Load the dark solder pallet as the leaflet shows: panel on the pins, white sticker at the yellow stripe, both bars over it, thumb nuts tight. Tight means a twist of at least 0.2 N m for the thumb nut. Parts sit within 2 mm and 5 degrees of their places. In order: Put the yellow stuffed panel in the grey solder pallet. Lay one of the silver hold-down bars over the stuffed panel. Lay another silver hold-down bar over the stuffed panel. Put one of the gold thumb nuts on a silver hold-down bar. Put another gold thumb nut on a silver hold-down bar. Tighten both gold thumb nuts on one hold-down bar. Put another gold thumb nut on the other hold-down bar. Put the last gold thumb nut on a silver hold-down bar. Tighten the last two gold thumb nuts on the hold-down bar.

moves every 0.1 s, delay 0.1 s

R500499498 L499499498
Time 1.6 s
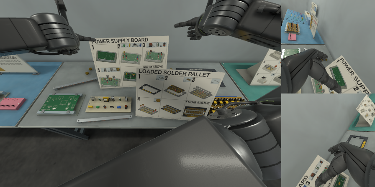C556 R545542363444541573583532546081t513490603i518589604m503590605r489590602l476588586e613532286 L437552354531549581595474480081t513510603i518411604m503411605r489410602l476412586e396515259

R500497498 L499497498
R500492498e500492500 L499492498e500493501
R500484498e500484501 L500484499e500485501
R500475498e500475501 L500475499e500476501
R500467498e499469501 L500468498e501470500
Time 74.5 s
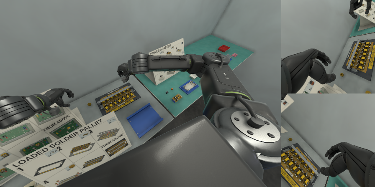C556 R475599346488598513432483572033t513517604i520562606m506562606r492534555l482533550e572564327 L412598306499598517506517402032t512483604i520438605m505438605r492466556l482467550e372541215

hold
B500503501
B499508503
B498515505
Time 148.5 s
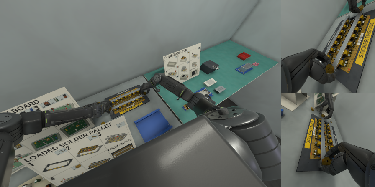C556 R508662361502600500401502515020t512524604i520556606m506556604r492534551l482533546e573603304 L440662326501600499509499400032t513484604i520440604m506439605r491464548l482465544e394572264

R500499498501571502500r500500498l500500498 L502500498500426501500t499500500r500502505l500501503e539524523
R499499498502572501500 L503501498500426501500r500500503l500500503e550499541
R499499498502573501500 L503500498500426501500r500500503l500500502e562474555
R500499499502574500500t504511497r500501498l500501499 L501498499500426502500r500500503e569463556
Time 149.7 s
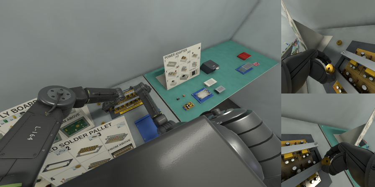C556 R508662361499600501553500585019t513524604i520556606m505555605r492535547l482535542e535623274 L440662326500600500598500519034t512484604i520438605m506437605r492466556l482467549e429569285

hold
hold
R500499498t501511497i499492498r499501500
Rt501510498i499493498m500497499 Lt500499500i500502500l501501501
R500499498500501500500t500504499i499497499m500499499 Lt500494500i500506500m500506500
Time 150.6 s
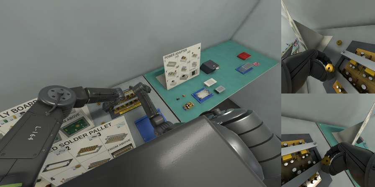C556 R508662361500600500557500582022t513523604i520558606m505557605r492535547l482535542e530623273 L440662326500600500598500519021t512478605i520444606m506444606r492466556l482467550e429569286

R500500499500464500500t500496500i500504500m500504500e544506501 L499500499500501500500t501491498i499503499m499503498r500500498l500500498
R501500498500445500500t500495500i500505499m500505500r500499501l501498502e572504507 L500500499500516500500t501486497i499503499m499504498e491500497
R501500497500433500500t500495500i500503499r499499505l500498505e586496515 L501499499500536501500t501490498i500502500m500503499r500500497l501500498e480495495
R501499496500429500500i500501500l500499503 L501499498500555500500t501489497i500503499m500503499l501500498e468492491
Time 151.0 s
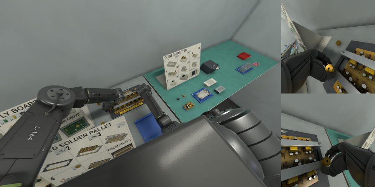C556 R508662361501600500525500597031t513518604i520563605m505561605r492534548l482534543e540624273 L440662326500600500599500512020t513478605i520445605m505445605r492467554l482467549e429569286

R500499496500427500500l500499505 L501500497500566500500t500489497i499505499m500504499r500500498e456497483
R500498497499427501500r500500504 L500500497500571499500t500488497i499506498m500505498r500500498l500500498e446504474
R501498498499427501500r500500504 L500500497501573499500r500500498l500500498e441509466
R502498500499427502500r500500502 L500499497501573499500r500500498e439513458
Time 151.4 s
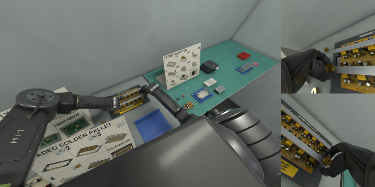C556 R507663360502600500450501587034t513516604i520563605m505563605r492534553l482532549e564619281 L440662326500600499585500447020t513477604i520444605m505445605r492467552l482467546e417568282

R504498501499428502500r500500501l500500501e522463549 L500499497501573499500r500500498l500499498e443512455
R504497502499428502500e500470547 L499499497501573499500r500500498e451506458
R503496502500428503500 L499499497501573499500e461498465
R500496501500437503500 L499499498502573499500
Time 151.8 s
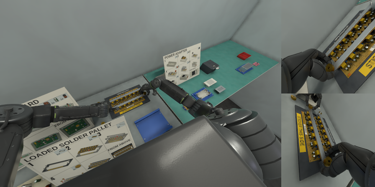C556 R508663360503600500404503528035t513516604i520566606m505563605r492534555l482532550e575608296 L440662325500600499524499403020t513477604i520444605m505445605r492467549l482466544e400570270

R498496500500450503500i500496499 L499499498502573499500t499489496r500499499l500499499
R498496499500468502500i500495499e479488523 L498498499502564499500
Ri500498500e488492514 L498498500501550499500
L498498500500532499500
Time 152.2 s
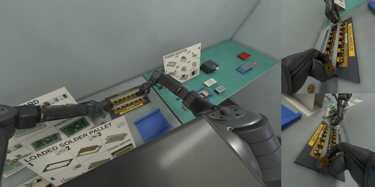C556 R508662361500600501402500479034t513516604i520562605m505563605r492534555l482532550e568603306 L441662325499600500459500409020t512477604i520444605m505445605r492466548l482466543e395565267

Ri500501500 L499498500t500489497r500499499
hold
hold
R499499499500500500500
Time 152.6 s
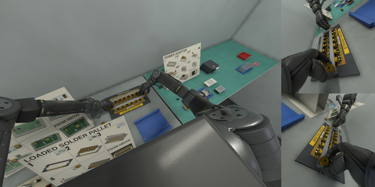C556 R508662361500600500404500473034t513516604i520562605m505563605r492534555l482532550e567602308 L440662325500600500435500424020t512477604i520444605m505445605r492465547l482465543e397560270

R500499499 Lr499499500
Lt500490498
R501499496 Lt500496499i500502499m500502499r500499500
R503499492t500501500e506499499 L499499499500501500500t500501500i500499500m500499500r501501500
R503499492t500506500i500494500m501494500e508498499 Li500499500
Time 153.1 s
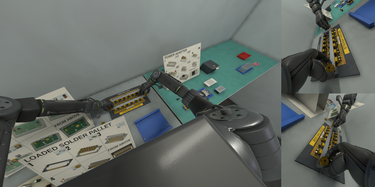C556 R508662360500600500404500473034t513516604i520562605m505563605r492534555l482532550e567602308 L440662325500600500435500424021t513477604i520444605m505445605r492464547l482465543e398560271

R503499493500501500500t500511500i500489500m501489500 Lt500501500i500498500m500498500
Rt500504500i500499500m500499500 L500500499500485500500t500502500i500498500m500498500
Rt500507498i500499499m500499499r500500498l501501498 L501500498500464500500t500504500i500496500m500496500e485522480
R500500498t501511497i499498499m499499499 L500500497500444500500t500505500i500496500m500495500r499500503l500500502e483536473
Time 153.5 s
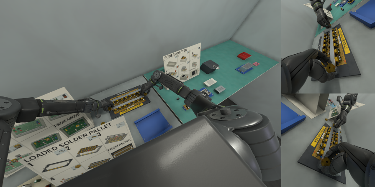C556 R509662359500600500404500473023t512521605i520557605m505557605r492534555l482532550e569601307 L440662326500600500440500420025t512479604i520441605m505442605r492465547l482465543e397560270

R499499498500501500500m500497499r500500497 L499499496500433500500t500504500r499501503l500501503
R499499498500515500500t502511497i500495499m500496499l501500498 L499498497501428500500r500501506l500500504e503544485
R500499499500536500500t502512497m500496499r500500498 L499498497501427501500l500501504
R500500498500555500500r500500498l500500498 L500499498501426501500l500500502e528538508
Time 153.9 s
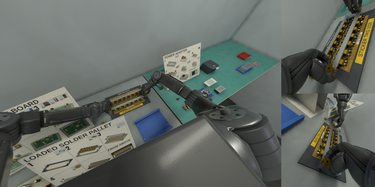C556 R509662359500600500402500480020t511523604i520556605m505556604r492534552l483533547e570601307 L440662325501600499503499400033t512484604i520438605m505438605r492467552l482466547e394571263

R501499497500566500500r500500498l500500498 L501499498500426501500r500500502l501501503e537529519
R500499497501570501500r500500498e520518462 L502500498500426501500e547507536
R499499497501571502500t504510498i499495499m500496499r500500498l500500498 L502500498500426501500e559480553
R498499497502572502500m500495499r500501498 L501499499500426502500e567465557
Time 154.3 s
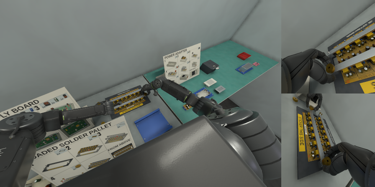C556 R509663359502600499411502545019t510525604i520556605m505556604r492534550l482533545e579604298 L440663325502600499573498431034t512484604i520438605m505438605r492467555l482467550e403581268

R498498498502573502500 L499497500500426503500e571464551
R498498498502574501500 L498495501500436503500e561474536
R498498498502574500500 L497495501500450502500e545485522
R498499498501572499500t505510497r500501499l500501499 L498496501500468501500e528493511
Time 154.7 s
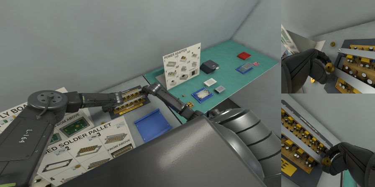C556 R508662358500600499466501594019t510524604i520556605m505556605r492535548l482533544e571616284 L440663325500600500600500498034t512484604i520438605m505438605r492467555l483467550e421571283

R498498499501569499500e419520478 L498498500500482500500e516498506
R498498501501562499500e406512477 L499498500
R498498502501550499500e408505479
R498499501501535499500e425498485
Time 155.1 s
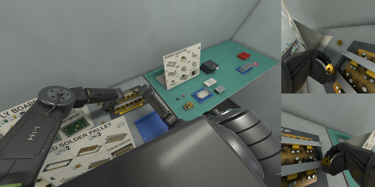C556 R509662359499600500528501596019t512524604i520556605m505555605r492535547l482534543e549624276 L440662326500600500598500519034t512484604i520438605m505438605r492467555l483467550e428569286

R498499499500520498500
R498499498500510499500
R499499498500504499500
hold
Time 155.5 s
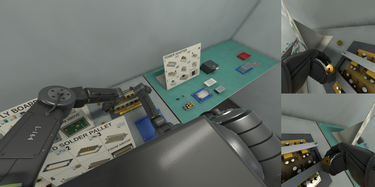C556 R509662359500600500556500583019t512524604i520557605m505556605r492535547l482534543e531623272 L440662326500600500598500520034t512484604i520438605m505438605r492467555l483467550e429569286

hold
hold
R499499499500501500500t502506499i499496499m500498499 L501500499t500496500i500505500m500504500
Rt500501500i500499500m500499500 L501500499500501500500t500490500i500511500m500510500
Rt500499500i500501500m500501500 Lt501497500i499501500m500501500
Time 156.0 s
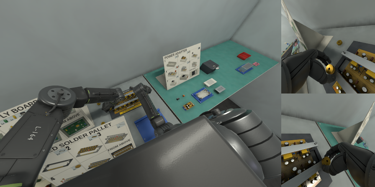C556 R508662359500600500556500583020t512524604i520557605m505556605r492535547l482534543e530623272 L440662326500600500598500520032t512483604i520439605m505439605r492467555l483467550e429569286

R499499499500497500500t500498500i500502500m500501500 Lt501493499i499502499m500502499r500499499l500500499
R499499499500479500500t501498500i500502500m500502500e528505501 L500499499t501490497i499503498m500503498r500500497l500500498
R500500498500458500500t501497500i500503500m500503500 L500499499500504500500t501489498
R501499498500441500500t500495500i500504500m500505500r500499502l500500501e580502510 L500499499500522500500t501489497i500505499m500504499l500500498e489497498
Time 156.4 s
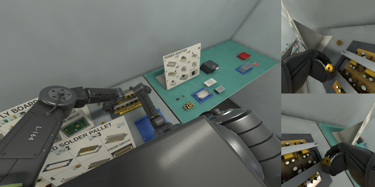C556 R508662360500600500553500585024t512522604i520559605m505558605r492535547l482534543e531623272 L441662326500600500598500519022t513478604i519444605m505444604r492466554l482467549e429569286

R501499497500432500500t500495500i500502500r500499505l500499504e590493518 L500499499501543500500r500500498l501500498
R501499496500428501500m500502500 L500499498500560500500t501489497m500504499r500500498e464493489
R501499496500427501500 L501500497500568500500i499506499r500500498l500500498e450501479
R501499497500427501500r500500502l500500501 L501499497500571500500r500500498l500500498e441511469
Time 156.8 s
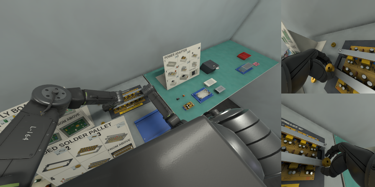C556 R508662360501600500491500600033t512517604i520562605m505563605r492534551l482533546e555623276 L440662326500600500599500485020t513477604i520444605m505444604r492467551l483467547e424567285

R502498498500427502500i500501500l500500501 L501499497501572499500r500500498e439512463
R503498500499428502500r500500502l500500501e537459551 L501499497501573499500e440514457
R504498501499428502500l500500501 L500499497501573499500r499499499l500499498e446511456
R504497502499428502500r500499502l501500502 L500499498501573499500e454504460
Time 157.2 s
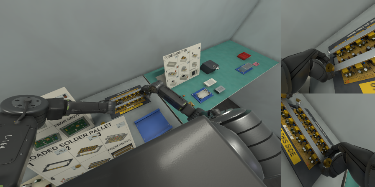C556 R508663359502600500423501564034t512517604i520563605m505563605r492534553l482533548e575612289 L441662326500600499562499421020t513476604i520444605m505444604r492467549l482467545e407569275

R502496502500430502500 L499499498501573499500
R500496501500441503500i500497500 L499499498502573499500t500490498m500505499r500499499l500499499e479482486
R498496499500455503500 L499499498502571499500
R498497499499473502500i500496500 L498499499501560499500
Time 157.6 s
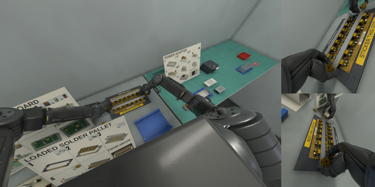C556 R509663359501600500400501496035t512516604i520565605m505563605r492533555l482533549e572604303 L441662326499600499489499401020t513477604i520444605m505445604r492466548l482466543e395568266

R499497499i500499500 L498498499500545499500
L498498499500527499500
Ri500501500 Lr500499499
L499499499
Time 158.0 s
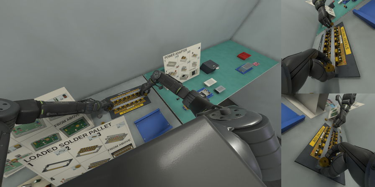C556 R508662359499600500404499473033t512516604i520562605m505563605r492533555l482533550e567602307 L440662325500600500439500421020t513477604i520444605m505445605r492465548l482465543e397561270

hold
L499499499
hold
Lt500493498i499505499m500503499
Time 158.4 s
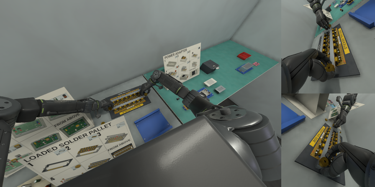C556 R508662359499600500404499473034t512516604i520563605m505563605r492533555l482533550e567602307 L440662326500600500435500424020t513476604i520444605m505445605r492464547l482465543e397560270

R502499496e504496501 L499499499500501500500t500498500i500502500m500501500
R504499493t500502500i500497500m500497500e509495500 Lt500501500i500499500m500499500
R505500493t500507500i500491500m500492500 Lt500501500i500499500m500499500
R503500495500501500500t500504500i500496500m500496500 L500500499500497500500t500502500i500498500m500498500
Rt501505499i500498499m500498499r500501499 L501500498500479500500t500503500i500498500m500498500
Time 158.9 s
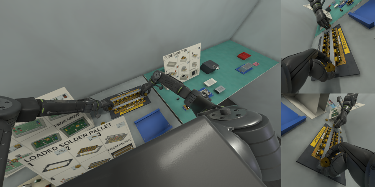C556 R509662358500600500404499473028t512519604i520559605m505559605r492533555l482533550e570601307 L440662326500600500435500424023t513478604i520442606m505443605r492464547l482465543e398560271

R500499498t501508499i499498499m500498499r500500498l500500498 L501500498500458500500t500505500i500496500m500495500r500501501l500500501
Rt501511498i499496499m500496499r500500497 L500500497500440500500r500502503l501502502e484542470
R500499498500503500500l500500498 L498499497500431500500t500503500r500501505l500501503
R500499498500521500500t501511497i500494499m500496499r500500498l500500498 L498498497500428500500t499502500e507544488
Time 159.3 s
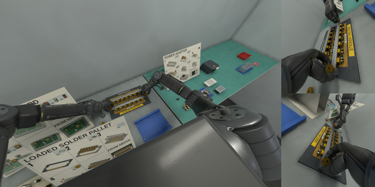C556 R510662358500600500403500474021t512523604i519556605m505556604r492533554l482533548e570601306 L441662326500600500462500407031t513482604i520438606m505439605r492466548l482466544e394566265

R500500498500542499500t502512497m500495499r500500498 L498498498501426501500r500500502l500501505
R501500498500559500500r500500498l500500498 L500499498501426501500r500500502e531536511
R501499497501568500500r500500498 L502499498500426501500e540524524
R500499496501571501500t504511497r500500498l500501498e515520460 L503500497500426501500r500500502e552495545
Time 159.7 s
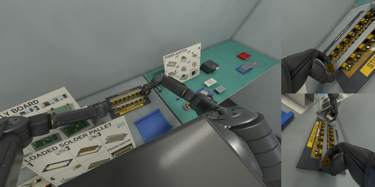C556 R510662358501600499400501506019t511523604i520555605m505555605r492533551l482533546e576603302 L440662326501600499537499407034t512484604i520437606m505438605r492466552l482467549e397579263

R499499496501571502500i499493498m500495498r500500498e497531456 L502500499500426501500r500500502e563470559
R498499497502572502500r499501498l500501498 L500498500500426502500e569459559
R499499498502573501500 L498496502500428503500e568464547
R499498499502574500500 L497494502500440503500r500500501e557476532
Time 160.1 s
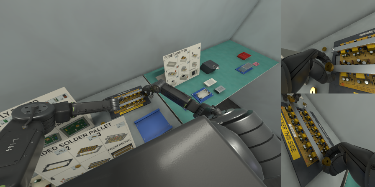C556 R510663357501600499430502571019t510523604i520555605m505555605r492534549l482534544e578610289 L441663325502600499592498460034t512484604i520437606m505438605r492466555l482468550e413575277

R499498498502574500500t506512497i499495499r500501499l500501499 L497494501500455502500e541487519
R498498498502571499500 L498496501500472501500e526493510
R497498500502568499500e412519477 Le513498504
R497498501501558499500e406511478
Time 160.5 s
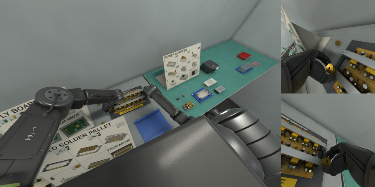C556 R510662358499600499499501600019t512523604i520555605m505555604r492535547l482535543e560622277 L440662326500600500599500514034t512484604i520437606m505438605r492466555l482468550e427569285

R497498502501546499500e410502481
R498499500500530499500m500497499r500501500
R498499499500517498500
R499499498
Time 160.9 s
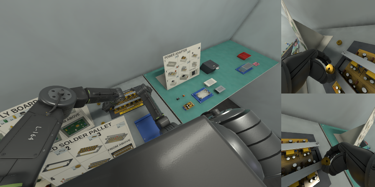C556 R510662359499600500551500586019t513524604i520556605m505555605r492535547l482536542e535624271 L440662326500600500598500520034t512484604i520437606m505438605r492466555l482468550e429569286

Rt503511497i498493498m500496498
hold
Rt503507498i499494498m500497499
Rt503506499i499495499 Lt500499500i500503500m500501500
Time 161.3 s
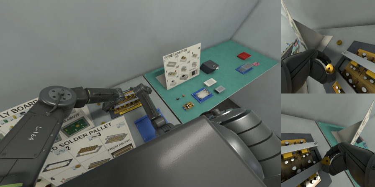C556 R509662359500600500556500583019t513524604i520556605m505555605r492536547l482536542e531624271 L440662326500600500598500520034t512484604i520437606m505438605r492466555l482468550e429569286

Rt501503500i500498500m500499500e495500500 Lt500493500i500506500m500507500
R499499499500501500500t499500500i499500500m500500499 L501499499500501500500t500489500i500506500m500510500
Rt500499500i500501500m500501500 Lt500496500i500507500m500505500
Rt500498500i500501500m500501500 Lt500499500i500504500m500503500
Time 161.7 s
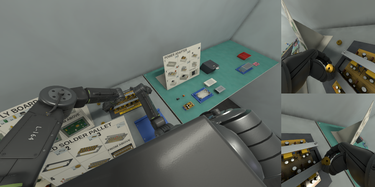C556 R509662359501600500556500583021t513523604i520557606m505556605r492536547l482536542e531623271 L440662326500600500598500519024t512479605i520443606m505444605r492466555l482468550e429569286

R500499499500485500500t501498500i500502500m500502500e522503502 Lt501495499i500503499m500502499r500500499
R500500498500464500500t501496500i500504500m500504500e547505501 L500500499500501500500t501490497i499503498m500504498r500500497l500499498
R501499498500445500500t500495500i500504500m500505500r500500503l500499503e575503507 L500500499500516500500l501500498e490501497
R501499497500434501500m500505500r500499503e588495515 L501499499500537500500t501489497i499504499m500505498l501500498e478498494
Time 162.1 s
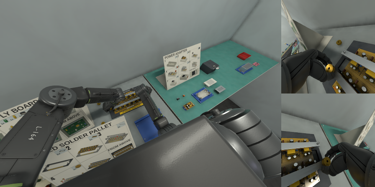C556 R509662359501600500540500592028t513520604i520561606m505560605r492536547l482535542e535624271 L441662326500600500598500518021t512478604i520445605m505445605r492466554l482467548e430569286

R501499497500429501500m500502500r500498506l500499504 L501499499501556500500i500505499r500500498l501500498
R501500496500427501500r500499504l501498503 L501499498501566500500t500489498i500506499r500500498e458496485
R501499497500427501500t500499500l501498503 L501499497500570499500t500487497i499507498m500506498r500500498l500500498e447503475
R502499498499427501500r500500502l501499502 L501499497500572499500r500500498l500500498e441508467
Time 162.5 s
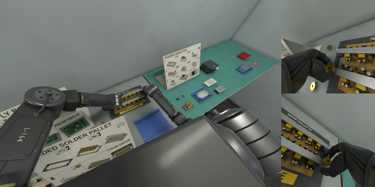C556 R509663358501600500468500595033t513517604i520563606m505563605r492534553l482533547e560622276 L440662326499600500593501464020t513477604i520445605m505445605r492466551l483467546e421567284

R503498500499427502500 L501499497500572499500r500500498e440513459
R504497501499428502500r500500502l500500501e524461552 L500499497501573499500i499508498m499507498r500500498l500499498e443512455
R505497502499428502500l500500501e502468549 L500499497501573499500e451507457
R503496502500429502500l500500501e482476546 L499499497502573499500
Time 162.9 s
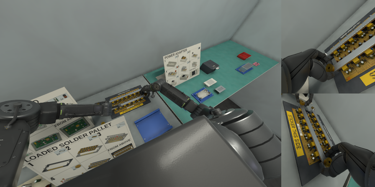C556 R509663358502600500415502553034t513516604i520563606m505563605r492534555l482533549e577610291 L441662326500600499551499414019t512477604i520445605m505445605r492466549l482467544e404570273

R500496501500437503500 L498499497502573499500r499499499l500499499e475486481
R498496500500450503500i501497499 L498499498501573499500
R498496499499468502500i501496499e480489523 L498499499501563499500
L498498499501549499500
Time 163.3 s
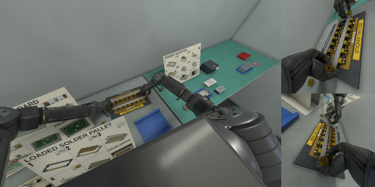C556 R509663358500600500402500482034t513516604i520563605m505563605r492534556l482533550e572604303 L441662325499600500466499406019t513477604i520445605m504446605r491466548l482465543e395567266

R500498499500493500500i500500501 L498498499500531499500r500499499
Ri500501500
Ri500501500
L498499499500502500500
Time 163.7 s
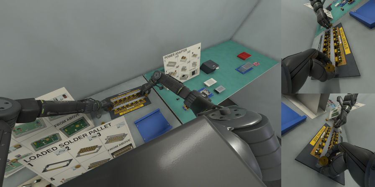C556 R509662358500600500404500473034t513516604i520562605m505563605r492534556l482533550e569602306 L440662325500600500436500423019t513477604i520445605m504446605r491465547l482465543e397561270

hold
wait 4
R499499498
Lt498488497m501506497r500499500
hold
